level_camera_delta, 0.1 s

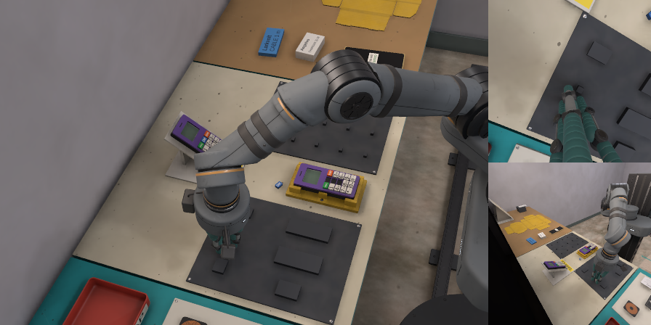R -111 1029 666, -7 98 16, 65 -8 76, 19. Camera 1830, -5 76 65, 100 7 0

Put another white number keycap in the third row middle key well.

R500497500500500500497
